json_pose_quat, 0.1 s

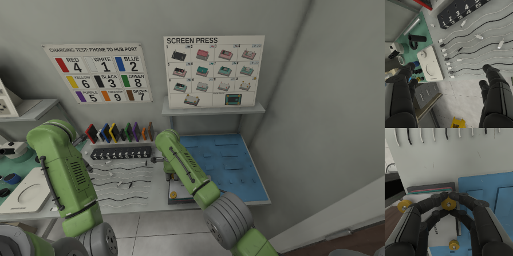R 472 107 70, -1 -1 -100, 100 1 -1, 1, tips 19 -9 145, 18 8 145, -18 7 144, -18 -7 144. L 417 505 223, 19 47 -86, -26 -82 -50, 126, tips 18 74 147, 18 -74 146, -18 -74 146, -18 74 147. Base. Camera 117 5 716, 74 3 -68, 4 -100 0
{"right": {"position": [0.472, 0.107, 0.070], "rotation": [0.000, -0.703, -0.711, 0.004], "gripper": 0.001, "thumb": [0.019, -0.009, 0.145], "index": [0.018, 0.008, 0.145], "middle": [-0.018, 0.007, 0.144], "ring": [-0.018, -0.007, 0.144]}, "left": {"position": [0.417, 0.505, 0.223], "rotation": [0.255, -0.953, 0.151, -0.061], "gripper": 0.126, "thumb": [0.018, 0.074, 0.147], "index": [0.018, -0.074, 0.146], "middle": [-0.018, -0.074, 0.146], "ring": [-0.018, 0.074, 0.147]}, "base": [0.000, 0.000, 0.000]}

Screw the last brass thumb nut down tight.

{"right": {"position": [0.471, 0.108, 0.072], "rotation": [-0.001, -0.860, -0.510, 0.003], "gripper": 0.000, "thumb": [0.018, -0.003, 0.142], "index": [0.018, -0.002, 0.140], "middle": [-0.018, -0.002, 0.140], "ring": [-0.018, 0.002, 0.140]}, "left": {"middle": [-0.018, -0.074, 0.147]}}
